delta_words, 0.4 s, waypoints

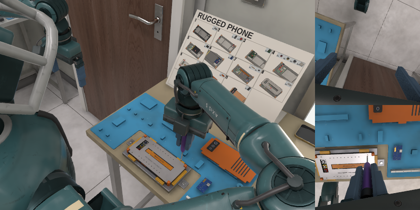R 87 539 439, 0 100 0, 85 0 -53, 14. L -259 491 658, -1 100 2, -83 -2 56, 110. Base. Camera 1495, 2 68 73, 100 -3 0

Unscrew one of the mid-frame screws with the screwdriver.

R down 2 cw 52 close 14 L right 1 B500501500
